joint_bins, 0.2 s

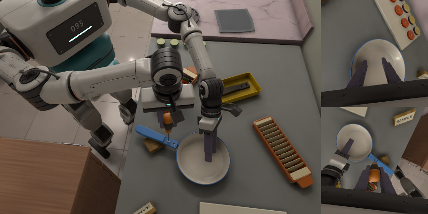R joints 104 0 -88 44 -81 102 -92, 570 -31 215, 0 0 -100, -69 -72 0, 28. L joints 84 13 -98 47 -80 45 -134, 716 38 34, 42 -41 -81, 15 -85 50, 48. Torso joints 387. Base. Camera 758 -242 798, -36 35 -86, 75 66 -4

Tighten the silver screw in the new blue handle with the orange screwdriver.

127 128 131 128 126 129 43 0 128 128 128 128 128 128 128 96 128 128 128 128
